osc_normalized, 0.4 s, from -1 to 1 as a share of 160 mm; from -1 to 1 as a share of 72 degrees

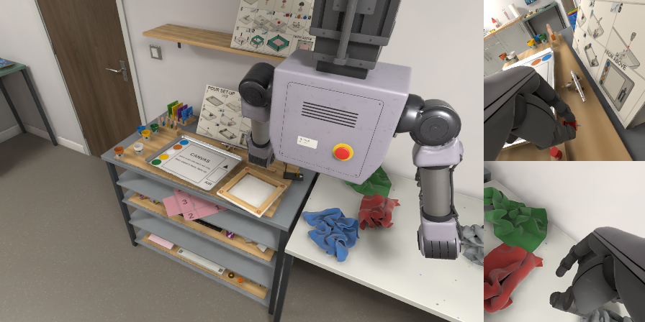R 380 -329 253, -8 0 -100, 100 0 -8, 11, tips 15 28 125, 22 65 126, 5 43 74, -11 40 66, -27 38 59. L 500 426 94, 20 11 -97, 8 -99 -10, 0, tips 13 -36 125, 21 -53 126, 5 -45 64, -12 -42 57, -28 -40 52. Base. Camera -722 -86 1019, 71 34 -61, 44 -90 2

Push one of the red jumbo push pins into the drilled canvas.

[0.000, 0.000, 0.000, 0.000, 0.000, 0.000, 0.76, 0.000, 0.000, 0.000, 0.000, 0.000, 0.000, 0.000, 0.000, 0.000, 0.000, 0.000, 0.000, 0.000, 0.000, 0.000, -0.038, -0.123, 0.088, 0.102, 0.078, -0.181, 0.99, -0.003, 0.012, 0.006, 0.000, -0.008, 0.006, 0.000, 0.000, -0.007, 0.000, -0.006, -0.004, 0.000, 0.000, 0.000, 0.000, 0.000, 0.000]
